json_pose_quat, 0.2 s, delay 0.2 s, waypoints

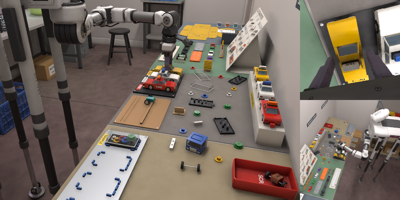R 639 183 855, 0 0 -100, -26 -97 0, 62. Base. Camera 560 -1042 1322, -1 88 -47, 100 1 1
{"arm": {"position": [0.639, 0.183, 0.855], "rotation": [0.001, -0.992, 0.129, 0.002], "gripper": 0.062}, "base": [0.000, 0.000, 0.000]}

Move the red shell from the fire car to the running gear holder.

{"arm": {"position": [0.628, 0.140, 0.919], "rotation": [0.002, -0.992, 0.129, 0.004]}}
